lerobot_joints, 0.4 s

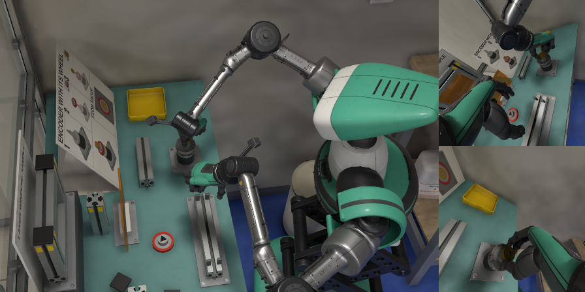R joints 125 23 -125 90 100 -102 154, 503 -181 110, 0 0 -100, -13 -99 0, 21, tips 20 27 124, 26 65 125, 7 60 123, -9 40 61, -21 39 55. L joints 102 51 -76 125 76 -77 46, 438 65 205, 0 0 -100, -87 50 0, 68, tips 15 -5 124, 24 -88 126, 6 -89 126, -10 -40 66, -22 -39 60. Torso joints 240. Base. Camera 437 942 1502, -2 -62 -78, -100 -2 4
{"right_j1.pos": 124.7, "right_j2.pos": 22.9, "right_j3.pos": -125.0, "right_j4.pos": 90.3, "right_j5.pos": 100.0, "right_j6.pos": -101.8, "right_j7.pos": 153.5, "right_grip.pos": 21, "right_thumb_x.pos": 19.6, "right_thumb_y.pos": 27.1, "right_thumb_z.pos": 123.9, "right_index_x.pos": 26.4, "right_index_y.pos": 65.5, "right_index_z.pos": 125.4, "right_middle_x.pos": 6.9, "right_middle_y.pos": 60.0, "right_middle_z.pos": 123.3, "right_ring_x.pos": -9.5, "right_ring_y.pos": 40.3, "right_ring_z.pos": 61.2, "right_little_x.pos": -20.5, "right_little_y.pos": 39.1, "right_little_z.pos": 55.3, "left_j1.pos": 101.5, "left_j2.pos": 51.2, "left_j3.pos": -75.5, "left_j4.pos": 125.3, "left_j5.pos": 76.3, "left_j6.pos": -76.9, "left_j7.pos": 46.2, "left_grip.pos": 71, "left_thumb_x.pos": 15.2, "left_thumb_y.pos": -5.3, "left_thumb_z.pos": 124.3, "left_index_x.pos": 23.6, "left_index_y.pos": -88.2, "left_index_z.pos": 125.6, "left_middle_x.pos": 5.9, "left_middle_y.pos": -88.5, "left_middle_z.pos": 125.7, "left_ring_x.pos": -9.9, "left_ring_y.pos": -39.9, "left_ring_z.pos": 66.3, "left_little_x.pos": -21.5, "left_little_y.pos": -39.0, "left_little_z.pos": 59.8, "t1.pos": 240.4, "forward.pos": 0.0, "left.pos": 0.0, "turn_left.pos": 0.0}

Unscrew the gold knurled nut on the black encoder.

{"right_j1.pos": 127.4, "right_j2.pos": 26.4, "right_j3.pos": -125.8, "right_j4.pos": 98.5, "right_j5.pos": 91.5, "right_j6.pos": -96.2, "right_j7.pos": 141.7, "right_grip.pos": 6, "right_thumb_x.pos": 15.5, "right_thumb_y.pos": 55.0, "right_thumb_z.pos": 113.9, "right_index_x.pos": 21.7, "right_index_y.pos": 49.5, "right_index_z.pos": 120.2, "right_middle_x.pos": 5.7, "right_middle_y.pos": 53.3, "right_middle_z.pos": 121.6, "right_ring_x.pos": -10.4, "right_ring_y.pos": 41.3, "right_ring_z.pos": 56.5, "right_little_x.pos": -20.9, "right_little_y.pos": 40.1, "right_little_z.pos": 52.1, "left_j1.pos": 101.5, "left_j2.pos": 51.1, "left_j3.pos": -75.6, "left_j4.pos": 125.1, "left_j5.pos": 76.2, "left_j6.pos": -76.9, "left_j7.pos": 46.2, "left_grip.pos": 71, "left_thumb_x.pos": 15.3, "left_thumb_y.pos": -4.9, "left_thumb_z.pos": 124.3, "left_index_x.pos": 23.8, "left_index_y.pos": -87.8, "left_index_z.pos": 125.6, "left_middle_x.pos": 5.9, "left_middle_y.pos": -89.1, "left_middle_z.pos": 125.3, "left_ring_x.pos": -9.7, "left_ring_y.pos": -40.0, "left_ring_z.pos": 66.7, "left_little_x.pos": -20.4, "left_little_y.pos": -39.0, "left_little_z.pos": 59.9, "t1.pos": 240.5, "forward.pos": -0.1, "left.pos": -0.1, "turn_left.pos": 0.0}
